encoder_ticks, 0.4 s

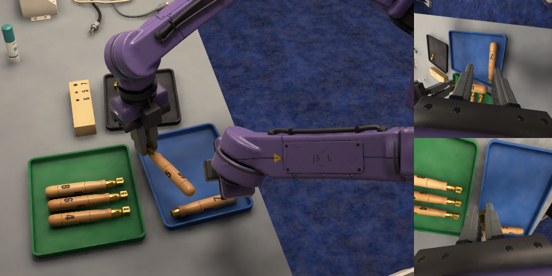R joints 126 11 11 63 6 -80 -75, 624 -281 105, -4 -1 -100, -98 -22 4, 13. L joints 118 1 49 67 11 -64 30, 538 -112 141, -16 -59 -79, 21 76 -61, 34. Torso joints 686. Camera 901 636 976, -30 -68 -67, -91 41 -1
3486,2171,2169,2762,2113,1137,1197,13,3393,2064,2603,2814,2178,1319,2389,34,686

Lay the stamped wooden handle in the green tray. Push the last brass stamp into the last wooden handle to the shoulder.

3465,2155,2121,2727,2176,1139,1402,0,3394,2064,2603,2815,2178,1319,2389,34,686
